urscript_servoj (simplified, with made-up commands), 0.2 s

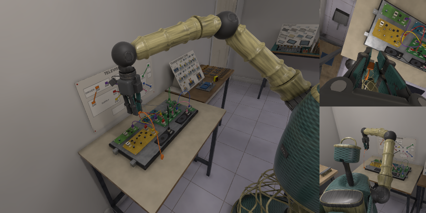R joints 132 12 53 73 137 83 62, 829 15 331, 0 0 -100, -31 -95 0, 17. Torso joints 518. Base. Camera 584 549 718, 20 -81 -55, -98 -20 -7
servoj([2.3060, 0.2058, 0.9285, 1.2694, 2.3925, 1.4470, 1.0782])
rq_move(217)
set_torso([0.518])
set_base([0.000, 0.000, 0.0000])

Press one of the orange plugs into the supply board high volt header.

servoj([2.3134, 0.2232, 0.8923, 1.4055, 2.3935, 1.3401, 1.2531])
rq_move(238)
set_base([0.000, 0.000, 0.0002])
